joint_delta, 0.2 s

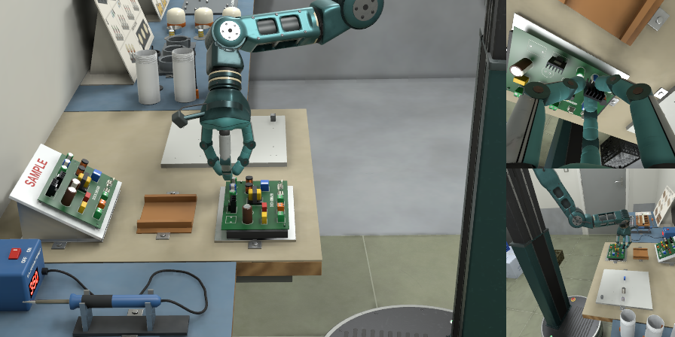R joints -31 16 74 37 -75 108, 404 267 71, 0 -1 -100, 13 -99 1, 15, tips 0 -16 152, 13 8 153, -14 8 154. Torso joints 833. Base. Camera 115 1656 749, 15 -89 -43, -99 -16 -2

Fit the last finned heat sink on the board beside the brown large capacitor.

R426541434491569549486t500501500i495496497m506496497 B500500500
